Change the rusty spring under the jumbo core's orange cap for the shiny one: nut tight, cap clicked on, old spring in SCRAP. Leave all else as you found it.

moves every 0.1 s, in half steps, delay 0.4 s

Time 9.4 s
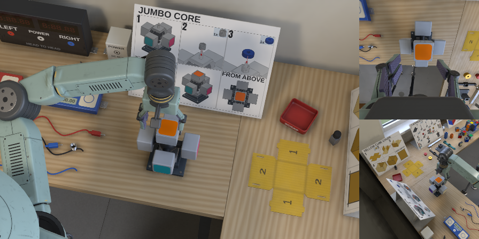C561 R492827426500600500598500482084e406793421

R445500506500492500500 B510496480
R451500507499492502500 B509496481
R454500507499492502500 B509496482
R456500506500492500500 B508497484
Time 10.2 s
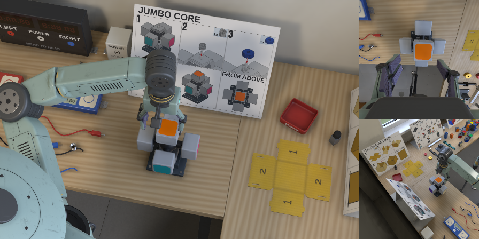C561 R492827426500600500598500482084e407796422

R471500505500496500500 B505498489
R475500503500496500500 B505498491
R477500502500496500500 B504498492
R482500503 B504498492
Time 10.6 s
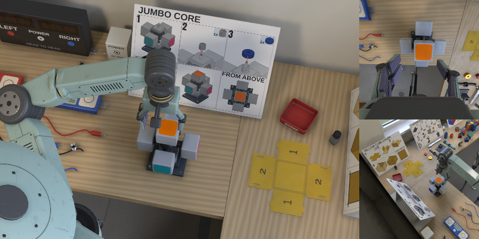C561 R492827426500600500598500482084e407797421

R482500503500498500500 B503499493
R487500502500498500500 B503499495
R490500501 B502499497
R494500501
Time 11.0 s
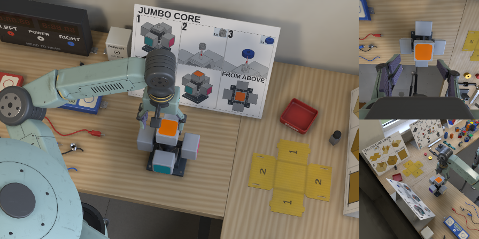C561 R492827426500600500598500482084e408798421

B500500499
hold
hold
R500500500
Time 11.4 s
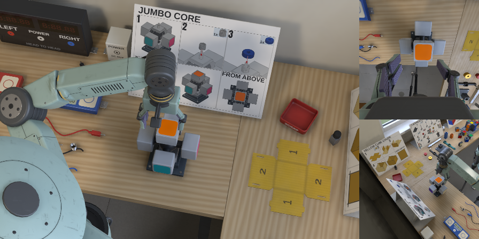C561 R492827426500600500598500481084e408799421

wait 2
R508514505e499490497
R514530511500502500490e500478493
R518544513500504500500e499472490
R514550511e496480491
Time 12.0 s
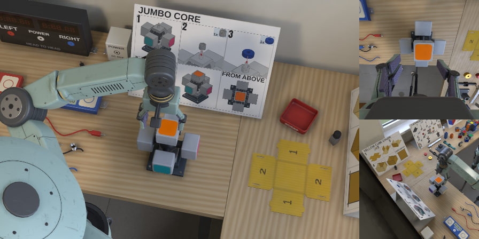C561 R492827426500600500598500481084e408799421

R507548507e495498497
R503544502e494512501
R500534500
R498526499
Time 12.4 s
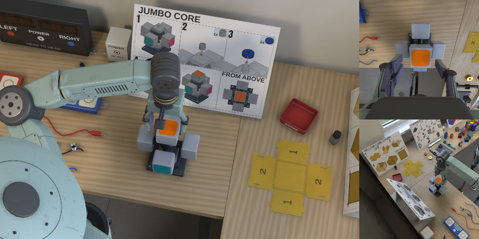C561 R495835429500600500598500479074e408794419

R498514499
hold
hold
R502498501500500500470
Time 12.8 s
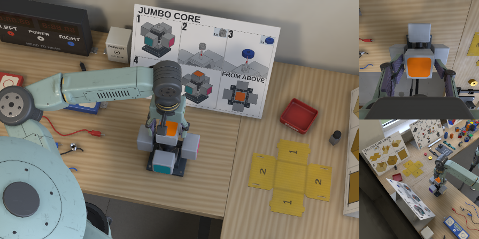C561 R495843429500600500598500479074e407797419

hold
R500500500
hold
hold
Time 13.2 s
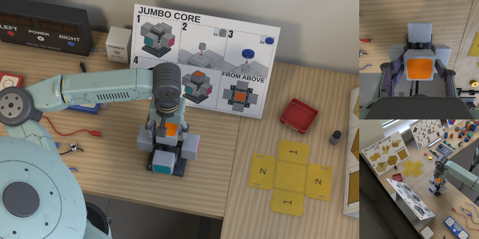C561 R495843429500600500598500479074e407797419

hold
hold
hold
hold
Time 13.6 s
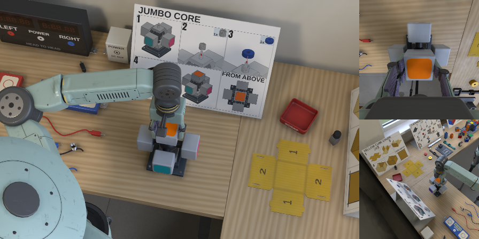C561 R495843429500600500598500479056e407797420

hold
R500490500
R500476500
R500460500
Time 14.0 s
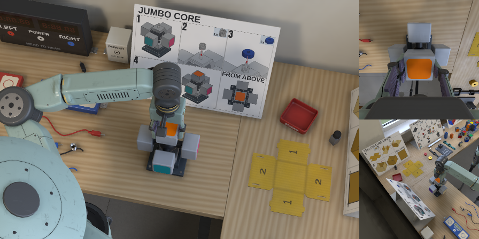C561 R495843429500600500598500479055e407797419

R501450498
R510446492
R523448481
R547468463
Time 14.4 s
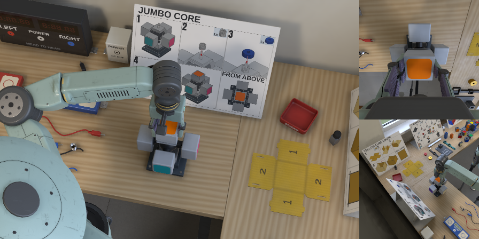C561 R495839429500600500598500480055e407795419

R568492448
R576518439
R575536440
R570554444
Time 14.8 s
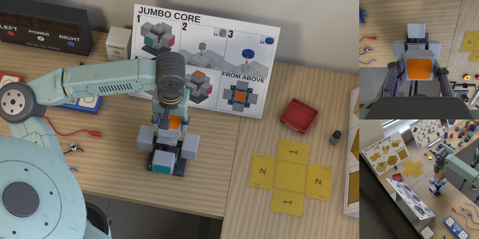C561 R500829425500600500598500480055e413789420

R565568448
R555580457e555516518
R545586465
R534596472
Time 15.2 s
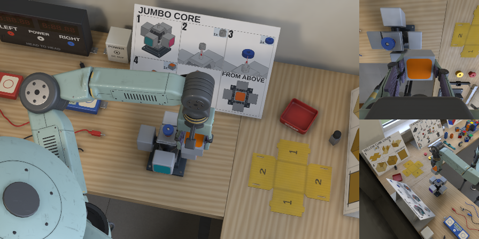C561 R516836413499600500598501480055e427787424

R524602480
R514598490
R505590496
R500574500
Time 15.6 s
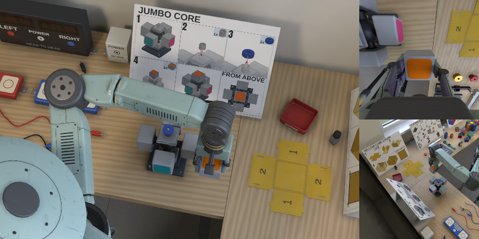C561 R526854404499600500598501479055e439792428

R497558501
R497540501
R500526500
R500512500
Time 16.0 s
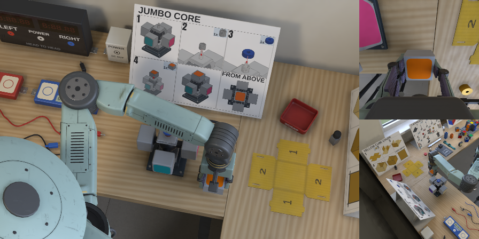C561 R528873403500600500598500480055e442800431

hold
hold
R500502500500500500519
hold
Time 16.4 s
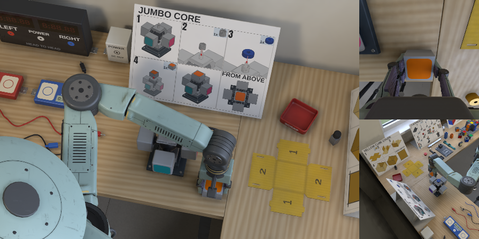C561 R528879403500600500598500479055e443803431

hold
hold
hold
hold
hold
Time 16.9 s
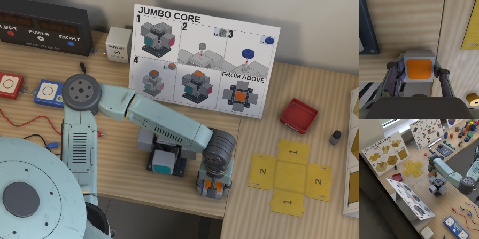C561 R527879403500600500598500479065e442804431

hold
R500482500
R500462500500502500470
R500444500500506500500
R500430500500510500500
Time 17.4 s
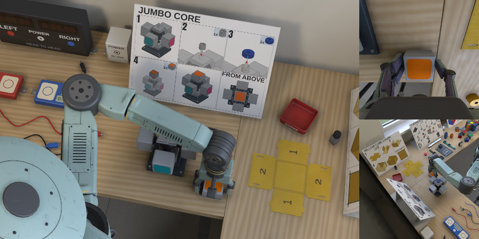C561 R528879403500600500598500479074e443804431

R500420500499520502500
R499410502499532502500
R495408504500536500500
R489408510500538500500
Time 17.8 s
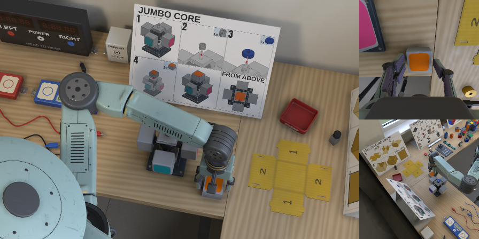C561 R528868403501600500597499476061e441798430

R479412518500538500500
R471418524500536500500
R460426534501536503500
R449436541501536503500
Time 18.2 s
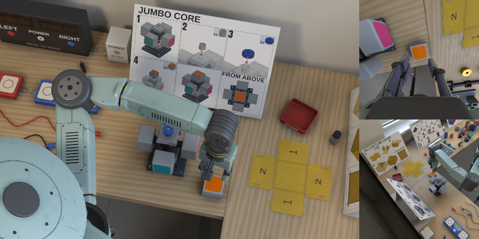C561 R526849404501600500588499453044e439792428

R439454549499536502500
R432468557500538500500e431502483
R428486559500538500500e426496475
R429498557502536501500e430512480
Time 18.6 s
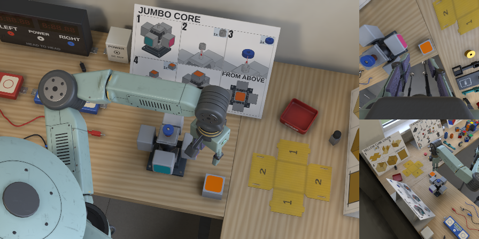C561 R518833410500600500572500431044e431790426

R435512552501532503500e441522485
R444522545499530502500e445506478
R466532528500520500500e463506484
R485538512502510501500e480512495
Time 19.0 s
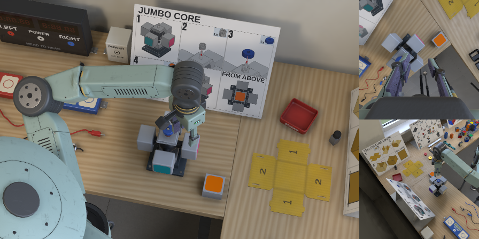C561 R504828422501600500551500414044e416792422

R496536502
R500524500
R500512500
hold
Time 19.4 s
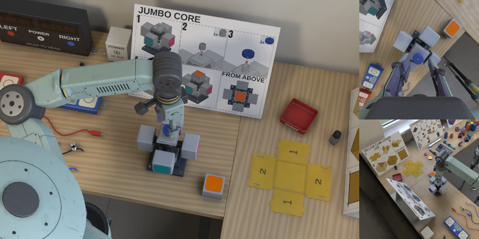C561 R495835429500600500537500407044e408795420

hold
R500500500500500500474
hold
hold
